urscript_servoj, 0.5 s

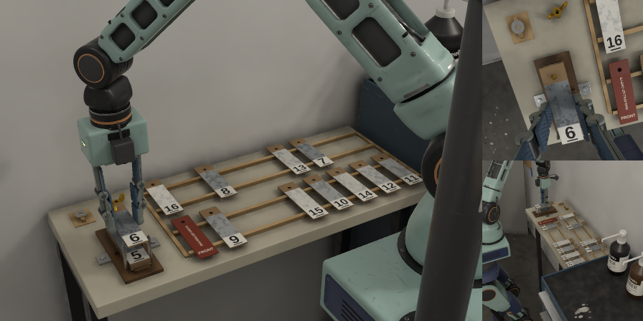R joints -36 39 2 95 -2 46 39, 453 318 80, 0 -1 -100, 0 -100 1, 35. Torso joints 396. Base. Camera -452 579 738, 76 -41 -51, -48 -88 -1
servoj([-0.6251, 0.6847, 0.0316, 1.6509, -0.0357, 0.8095, 0.6740])
rq_move(190)
set_torso([0.396])
set_base([0.000, 0.000, 0.0000])

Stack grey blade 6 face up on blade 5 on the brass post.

servoj([-0.6255, 0.6978, 0.0309, 1.6541, -0.0362, 0.7929, 0.6746])
rq_move(207)
